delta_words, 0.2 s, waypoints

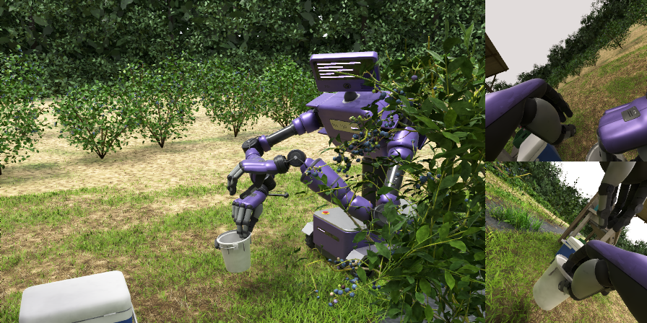R -2 817 2097, -24 92 -32, -48 -40 -78, 1, tips 27 73 216, 41 107 219, 11 95 220, -17 75 98, -39 73 89. L -31 580 2043, -51 86 8, 84 52 -15, 22, tips 27 -58 218, 37 -106 220, 7 -105 219, -22 -107 213, -48 -111 191. Camera 1123, 0 20 98, 100 2 0

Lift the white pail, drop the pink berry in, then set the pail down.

R right 6 down 33 near 25 tipnear 1 cw 9 tipleft 3 close 1t500521492i499493498m498479488r499500500l501500500 L left 1 up 10 tipaway 0 close 1t500500500i500500500m500500500r500500500l500500500
